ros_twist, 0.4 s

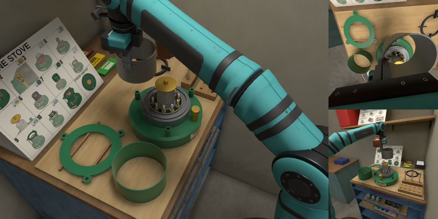R 594 -353 294, 1 1 -100, -8 -100 -1, 1. Camera 366 248 827, 13 -64 -75, -98 -20 0

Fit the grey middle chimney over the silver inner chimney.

twist: {linear: {x: -0.170, y: 0.025, z: -0.046}, angular: {x: 0.00, y: 0.00, z: 0.00}}
gripper: {position: 0.000}
